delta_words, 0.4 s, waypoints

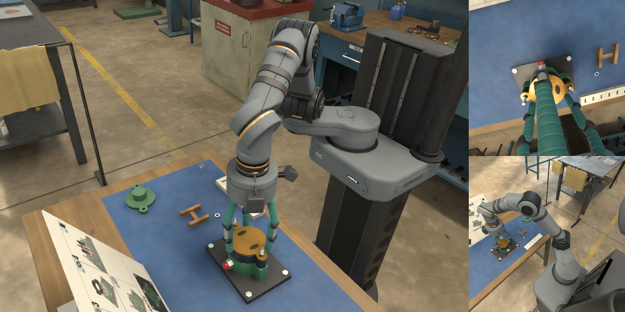R 43 629 558, 0 100 0, -90 0 44, 82. Base. Camera 1580, 1 59 81, 100 -2 0

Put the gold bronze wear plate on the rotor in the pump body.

R tipaway 0 open 11 B500500500
